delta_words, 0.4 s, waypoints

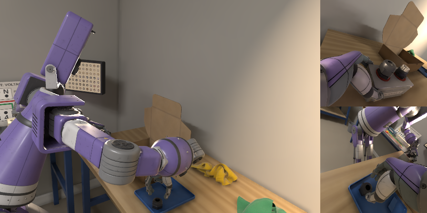R 29 564 742, 0 100 0, -91 0 41, 45, tips 15 17 125, 24 77 125, 6 77 126, -10 40 66. L -301 581 1213, 37 54 -75, -90 0 -44, 70, tips 15 -5 124, 23 -90 126, 6 -90 125, -10 -43 55. Base. Camera 626, 2 29 96, 100 -6 0

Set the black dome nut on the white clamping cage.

R left 1 down 33 near 1 tipaway 0 open 1t500500500i500500501m500500500r500500499 L right 0 tipaway 0 close 14t502468496i499515500m500516498r500500500 B500500500
